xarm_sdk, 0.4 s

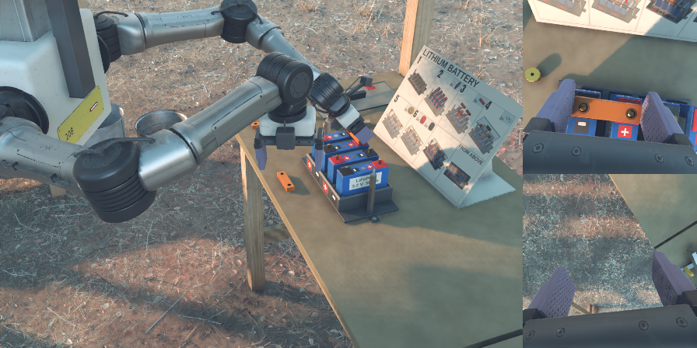R 597 -154 1218, 5 6 -100, 100 6 5, 94. L 698 362 985, 52 31 -79, 51 -86 0, 79. Base. Camera 753 -1055 1843, -19 79 -58, 98 21 -3
right.set_servo_cartesian([597.2, -154.3, 1218.2, 177.0, -3.1, 93.6])
right.set_gripper_position(850)
left.set_servo_cartesian([697.7, 362.0, 984.7, -179.9, -37.5, 30.4])
left.set_gripper_position(713)
base.move(0.0, 0.0, 0.0)

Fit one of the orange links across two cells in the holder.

right.set_servo_cartesian([597.1, -154.5, 1218.2, 177.0, -3.1, 93.6])
left.set_servo_cartesian([697.6, 362.0, 983.6, -180.4, -37.7, 30.7])
left.set_gripper_position(803)
base.move(0.1, -0.2, 0.0)
